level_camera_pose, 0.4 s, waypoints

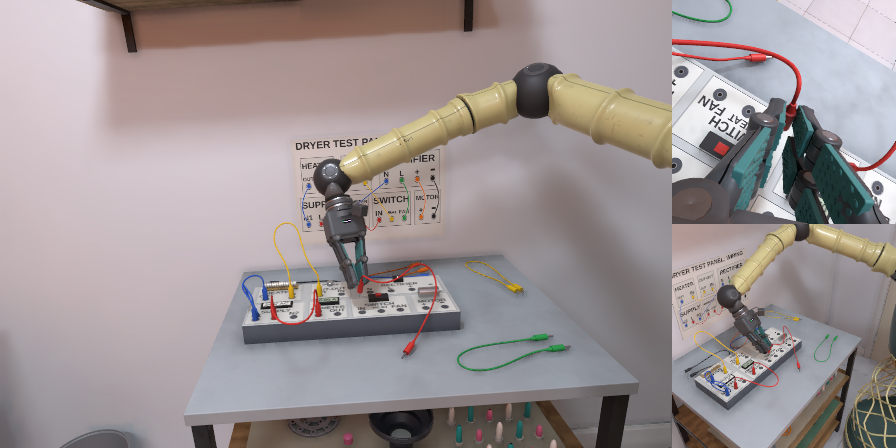R 21 383 829, 17 82 -55, -96 0 -30, 10. Camera 499, -2 30 95, 100 6 0
R505596457517582445404500470010

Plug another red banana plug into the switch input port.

R506602456516582445404500472000
